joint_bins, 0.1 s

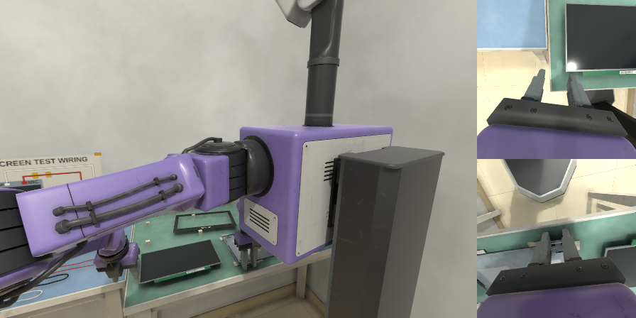R joints 78 11 63 113 43 82 -84, 275 25 18, 0 0 -100, 17 99 0, 25. L joints 89 109 58 128 56 46 -9, 364 401 75, 39 -16 -91, -37 -93 0, 44. Torso joints 819. Base. Camera -275 425 538, 82 -53 -21, -54 -84 1

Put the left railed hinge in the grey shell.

128 128 128 128 128 128 128 41 128 128 128 128 128 128 128 120 128 128 128 128
